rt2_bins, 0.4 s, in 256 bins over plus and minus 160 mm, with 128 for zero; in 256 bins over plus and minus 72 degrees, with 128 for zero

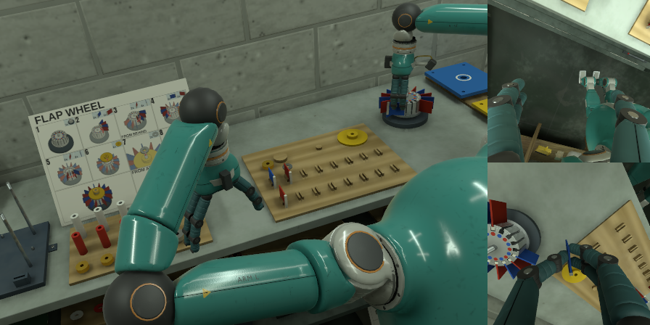R 470 -353 122, -5 9 -99, -54 83 10, 0, tips 0 -8 146, 12 7 147, -12 8 146. L 311 319 208, 0 0 -100, 0 -100 0, 126, tips 0 75 145, 12 -74 147, -12 -74 147. Base. Camera -270 594 777, 71 -41 -57, -57 -81 -13

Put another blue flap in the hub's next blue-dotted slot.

0 128 56 128 128 129 74 255 128 128 128 128 128 128 128 128 128 128 128 128 128 128 128 0 128 128 128 128 128 128 128 128 128 128 128 128
